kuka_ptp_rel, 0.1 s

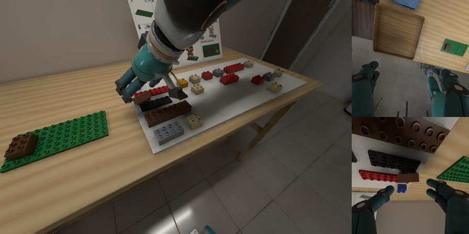R joints 78 65 -90 134 21 -68 7, 446 -151 822, 62 15 -77, -17 98 5, 67, tips 0 -43 146, 12 41 147, -12 42 147. L joints 107 94 -68 96 -71 106 -60, 441 400 1124, 0 0 -100, 0 -100 0, 126, tips 0 75 145, 12 -74 147, -12 -74 147. Torso joints 453. Base. Head -39 46. Camera 169 -51 998, 54 -44 -72, -63 -78 0

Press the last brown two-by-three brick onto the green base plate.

R: PTP_REL {A1 -0.81, A2 -0.52, A3 -0.38, A4 -0.88, A5 -1.08, A6 0.45, A7 0.22}
R: GRIP(67.4)
L: PTP_REL {A1 -0.09, A2 0.00, A3 -0.05, A4 -0.01, A5 -0.01, A6 -0.07, A7 -0.04}
